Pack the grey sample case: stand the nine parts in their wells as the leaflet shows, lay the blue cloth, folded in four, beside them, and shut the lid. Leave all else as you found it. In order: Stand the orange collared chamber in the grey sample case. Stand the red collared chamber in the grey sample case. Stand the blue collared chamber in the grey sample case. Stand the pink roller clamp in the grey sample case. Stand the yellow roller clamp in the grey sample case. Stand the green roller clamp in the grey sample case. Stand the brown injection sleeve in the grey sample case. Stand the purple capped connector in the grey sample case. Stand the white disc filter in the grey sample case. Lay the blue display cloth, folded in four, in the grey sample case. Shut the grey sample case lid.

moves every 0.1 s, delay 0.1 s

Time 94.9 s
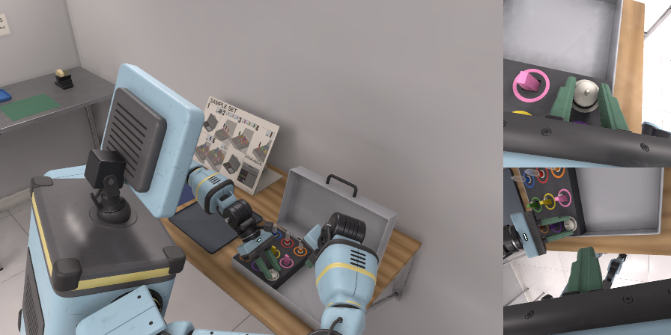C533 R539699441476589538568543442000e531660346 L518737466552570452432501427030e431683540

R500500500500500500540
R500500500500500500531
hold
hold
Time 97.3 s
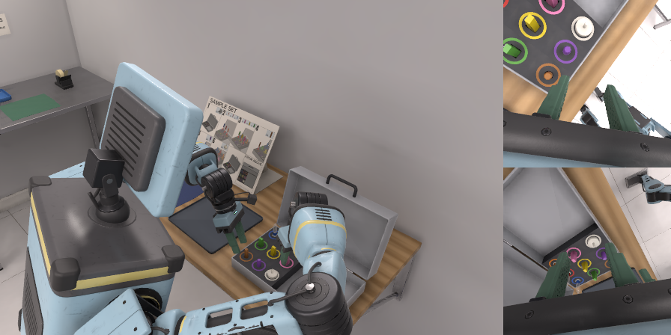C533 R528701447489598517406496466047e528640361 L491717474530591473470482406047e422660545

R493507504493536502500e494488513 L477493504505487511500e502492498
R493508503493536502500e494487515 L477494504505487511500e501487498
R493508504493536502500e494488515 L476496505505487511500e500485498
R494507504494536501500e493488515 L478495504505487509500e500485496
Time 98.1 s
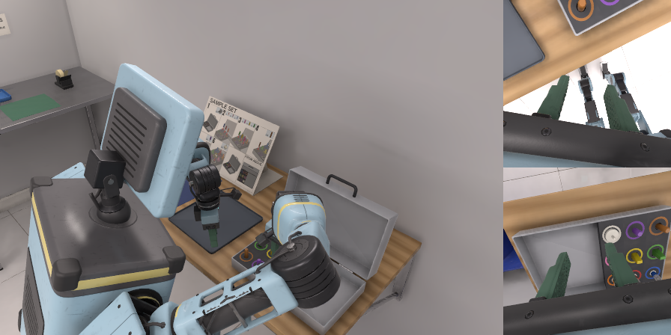C533 R522709451496600506429493570047e523630374 L471713477507600494515493401047e422650543

R495513503496531499500 L489506502504493505500
R496515502497524499500e501506511 L494508501502496503500
R497515501498516499500e504510507 L497508500501498501500
R499510501499508499500 L499505500
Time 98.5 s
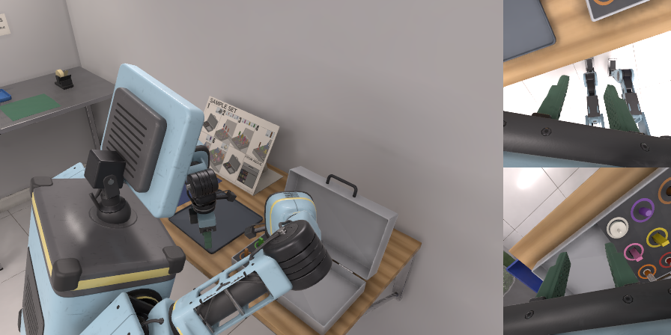C533 R519715452499600501467499594047e521629381 L466716478500600499525499403047e423649542

R500503500500503499500
hold
hold
hold
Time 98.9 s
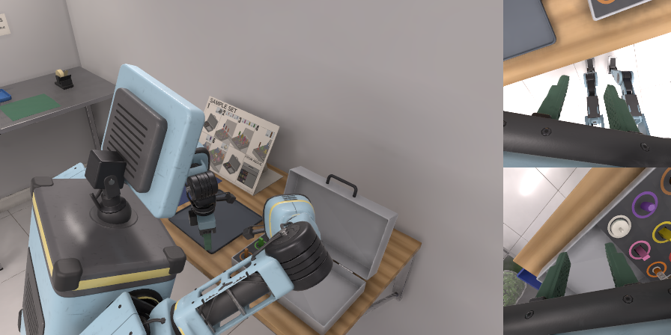C533 R519717452500600500475500597047e521631382 L466717478500600500526500403047e424650542

B500501501
B501504504
B503508507
B504512510
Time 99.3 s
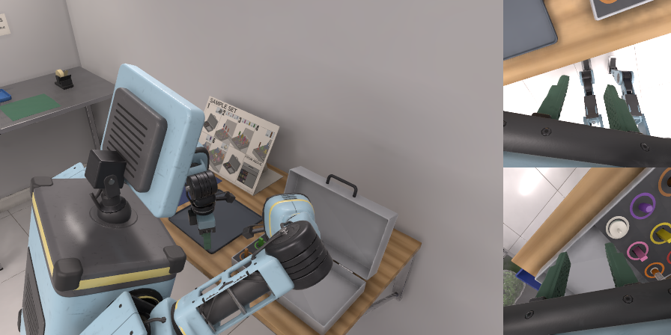C533 R518717454500600500474500597047e521631383 L465717480500600500526500404047e423650543

B505515513
B507519516
B508522519
B508524521
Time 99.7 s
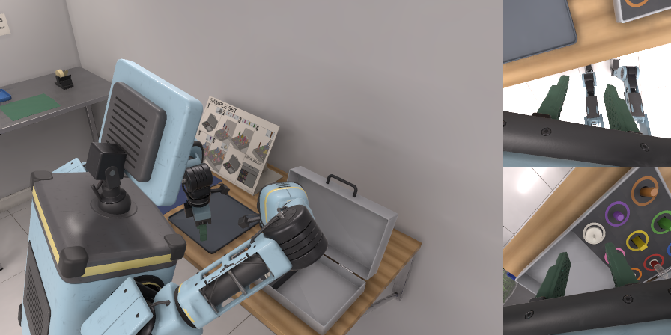C533 R515717466500600500470500595047e521631395 L460717490500600500531500405047e416650550

B509527524
B510530526
B511531528
B511533529
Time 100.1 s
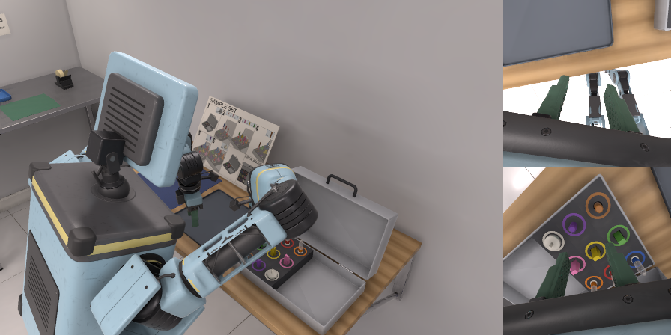C533 R507717487500600500463500593047e519631415 L451717506500600500538500407047e403650563

B511535531
B512537532
B513538532
B513538533
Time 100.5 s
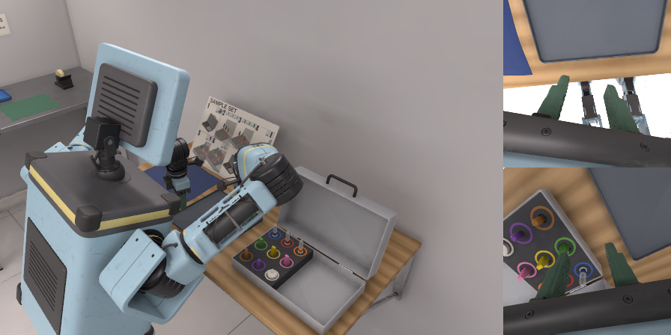C533 R495717512500600500454500589047e514631441 L438717526500600500547500411047e385650577

B512538534
L500500499 B512538534
B512538533
B512537532
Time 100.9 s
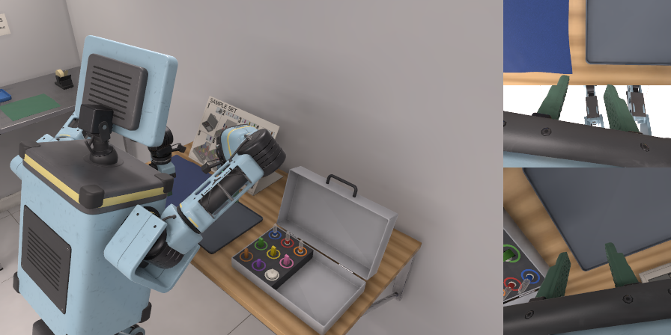C533 R480717538500600500445500583047e506631470 L421717546500600500555500417047e364650591

B512536531
B512534530
B511533528
B510531527
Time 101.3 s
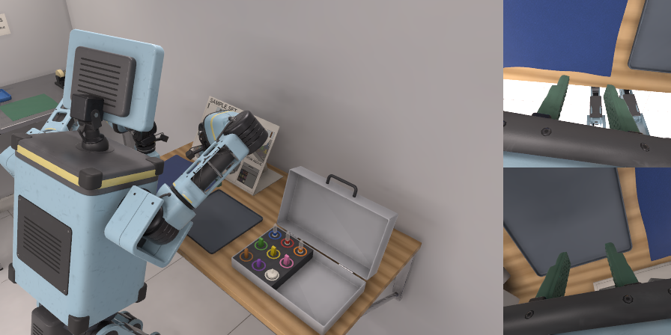C533 R465717558500600500438500578047e496631495 L406717561500600500562500422047e342650603

B510528525
B509525523
B508523520
B507520517
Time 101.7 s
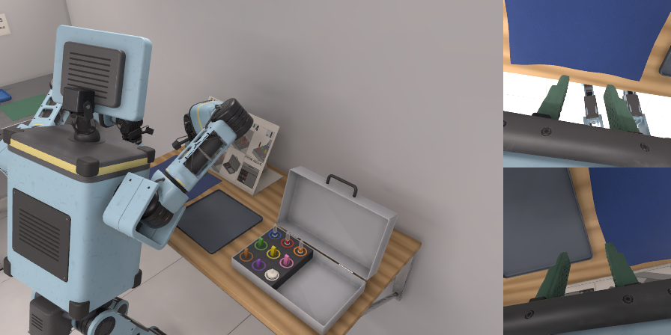C533 R449717577500600500431500573047e486631515 L390717575500600500569500427047e324650610

B506517515
R500500500 B504514512
B503510509
B502506505
